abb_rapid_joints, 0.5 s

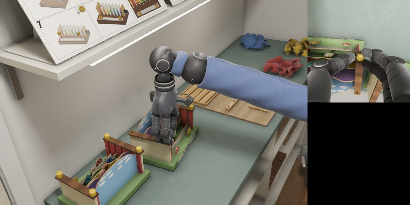R joints 30 12 30 77 -19 -109 -66, 814 -615 954, 0 -1 -100, 60 80 -1, 14, tips 0 -20 177, 15 15 176, -15 17 177. Torso joints 944. Base. Camera 970 212 1595, -12 -84 -52, -98 19 -7
MoveAbsJ [30.4,11.6,29.8,76.7,-19.1,-109.2,-66.2], vmax, fine, tool0;
g_MoveTo 13.6;
Set_thumb [0.0,-20.0,176.8];
Set_index [15.2,15.1,176.5];
Set_middle [-15.2,17.2,177.0];
Set_torso [943.8];
Set_base [0.0,0.0,0.0];

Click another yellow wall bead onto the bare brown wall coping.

MoveAbsJ [30.8,11.6,29.9,77.4,-19.2,-110.3,-66.4], vmax, fine, tool0;
g_MoveTo 17.6;
Set_thumb [0.0,-20.3,176.7];
Set_index [15.2,19.2,177.7];
Set_middle [-15.2,19.2,178.0];
Set_base [0.0,0.1,0.0];
